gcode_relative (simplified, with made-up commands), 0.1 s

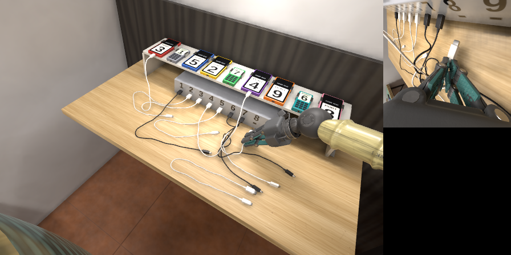R 677 -328 838, 25 60 -76, -30 -70 -65, 4. Camera 146 -172 1427, 68 7 -73, 17 -98 6

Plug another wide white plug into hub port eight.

G91 G1 X0.2 Y-0.3 Z-1.3 A0.0 B0.0 C0.0 S0.0
